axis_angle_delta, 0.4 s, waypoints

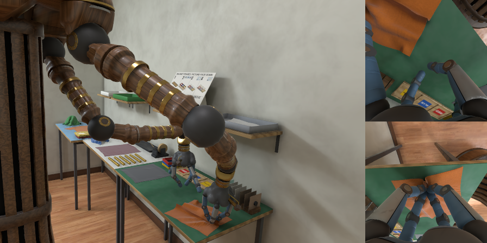R 568 -391 23, 3 20 -98, -60 79 14, 6, tips 0 -12 179, 13 3 179, 1 13 181, -7 -1 182. L 612 -134 80, 1 -4 -100, -99 16 -2, 15, tips 0 18 179, 146 0 157, 0 -17 178, -146 0 158. Base. Camera -209 -1042 627, 65 74 -17, 76 -65 5

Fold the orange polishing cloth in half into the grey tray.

right position: 0.0 0.0 0.7; rotation: -0.28 0.03 -0.96 0.2; gripper: 0.0; thumb: 0.0 1.2 -0.7; index: -1.7 -0.3 -1.1; middle: -0.1 -2.1 -1.3; ring: 2.0 0.1 -1.3
left position: 0.0 -0.8 0.0; rotation: -0.22 -0.09 -0.97 11.8; gripper: 1.6; thumb: 0.0 0.0 0.0; index: 0.0 0.0 0.0; middle: 0.0 0.0 0.0; ring: 0.0 0.0 0.1
base: 0.0 0.0 0.0
